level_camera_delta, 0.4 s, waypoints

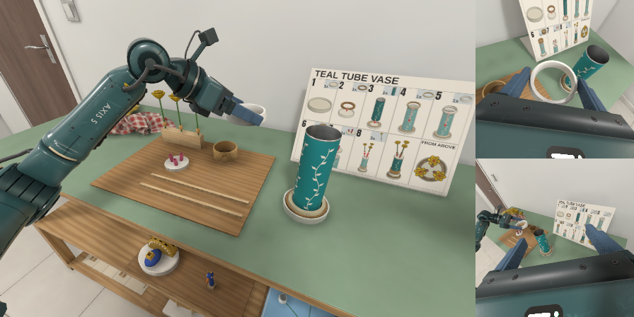R 377 -39 137, -26 29 92, 96 -5 28, 110. L 18 180 445, 78 54 32, 39 0 -92, 87. Base. Head 14 34. Camera 417, 0 56 83, 100 0 0

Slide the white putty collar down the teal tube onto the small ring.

R500500500500500500500 L645496441500534499495 B500500500
